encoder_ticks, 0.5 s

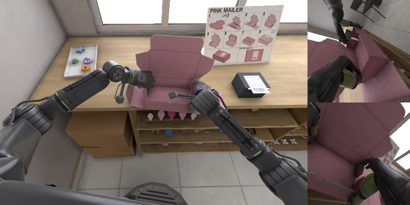R joints 33 24 -48 109 -1 -82 56, 530 -104 854, 25 -2 -97, 97 -8 25, 96, tips 14 -15 121, 21 112 120, 4 120 117, -12 110 120, -28 108 100. L joints 49 36 -56 89 70 -48 -56, 570 106 847, 49 -1 -87, -10 99 -6, 0, tips 10 -38 124, 17 -52 126, 6 -45 63, -10 -43 56, -22 -42 51. Torso joints 409. Base. Head 8 53. Camera 93 11 1370, 60 8 -80, 14 -99 0
2429,2317,1497,3286,2040,1111,2680,96,14,-15,121,21,112,120,4,120,117,-12,110,120,-28,108,100,2604,2461,1412,3063,2840,1506,1408,0,10,-38,124,17,-52,126,6,-45,63,-10,-43,56,-22,-42,51,409,0,0,2048,2140,2650

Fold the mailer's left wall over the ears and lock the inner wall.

2425,2313,1497,3260,2056,1122,2677,96,15,-15,121,21,113,120,4,115,120,-13,111,120,-28,107,100,2624,2459,1415,3049,2858,1480,1401,16,15,-26,124,15,-68,125,6,-44,73,-10,-39,63,-21,-39,57,409,0,0,2048,2141,2649
